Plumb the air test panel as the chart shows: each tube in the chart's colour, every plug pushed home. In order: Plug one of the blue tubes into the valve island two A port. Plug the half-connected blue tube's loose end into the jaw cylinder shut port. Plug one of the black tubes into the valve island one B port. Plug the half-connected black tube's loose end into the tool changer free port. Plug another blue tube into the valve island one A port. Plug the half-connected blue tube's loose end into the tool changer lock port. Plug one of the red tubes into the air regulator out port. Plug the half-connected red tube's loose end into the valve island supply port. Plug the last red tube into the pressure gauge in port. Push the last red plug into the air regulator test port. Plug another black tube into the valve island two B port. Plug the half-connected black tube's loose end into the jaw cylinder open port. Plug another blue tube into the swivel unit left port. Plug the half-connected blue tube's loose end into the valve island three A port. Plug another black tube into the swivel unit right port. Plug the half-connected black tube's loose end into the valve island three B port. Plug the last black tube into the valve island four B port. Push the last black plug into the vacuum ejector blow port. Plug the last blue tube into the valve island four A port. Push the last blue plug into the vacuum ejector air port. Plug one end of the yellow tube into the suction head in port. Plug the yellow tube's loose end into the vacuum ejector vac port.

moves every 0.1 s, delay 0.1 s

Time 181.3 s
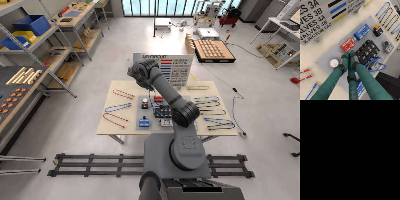C557 R505690404548586515587451502007e499589357 E500557

R499520519501492500500
R499521519500491500500
R499522518500492501500
R499523517501492501500
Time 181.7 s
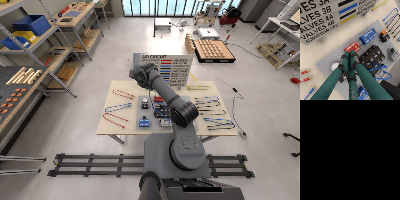C557 R505698412547586520586450512007e499597360 E500557

R500525515501493501500
R500526512501494500500e502526503
R499527510501494500500
R499527510501494501500
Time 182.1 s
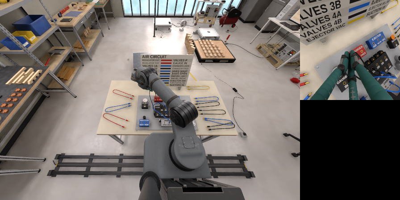C557 R505709418545586525585450520007e499606362 E500557

R499526510500494501500
R499524508500495500500
R499520507501496500500
R499513505501497500500
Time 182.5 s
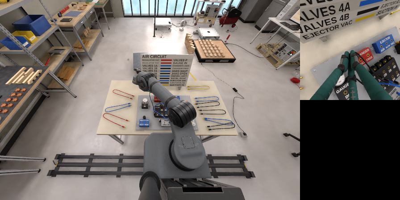C557 R505720421542586528583451526007e499617363 E500557

R500508503
R500504501500499501500
hold
hold
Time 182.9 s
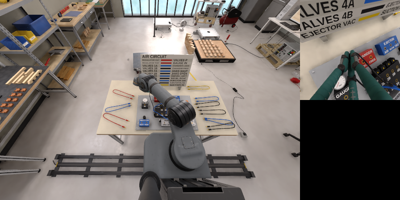C557 R505723422541586529583451528007e499621363 E500557

R500501501
R500503501
R500506501
R500508501
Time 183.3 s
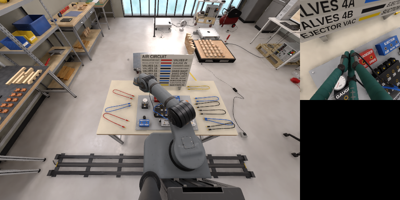C557 R505724423541586529583451528007e499623363 E500557

R500511501
R500512501
R499511500
R500509501
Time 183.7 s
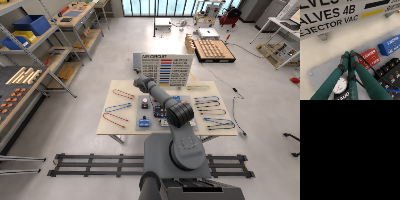C557 R505728423541586529583451528007e499627363 E500557

R500507501
R500504501500500500517
hold
hold
